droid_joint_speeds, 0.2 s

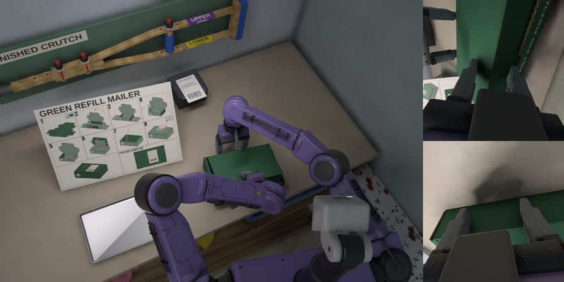R joints 111 -15 43 41 -2 -99 65, 573 45 857, -12 -1 -99, 9 -100 0, 80. L joints 133 20 65 130 -75 -87 50, 419 32 908, 61 6 -79, -78 -7 -62, 49. Torso joints 624. Base. Camera -110 333 2110, 50 -15 -85, -19 -98 7

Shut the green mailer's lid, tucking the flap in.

[0.01, 0.01, 0.00, 0.02, 0.00, 0.01, 0.00, 0.15, -0.19, 0.20, 0.17, -0.28, 0.67, 0.04, -0.66, 0.41, 0.001, 0.000, 0.000, 0.00]
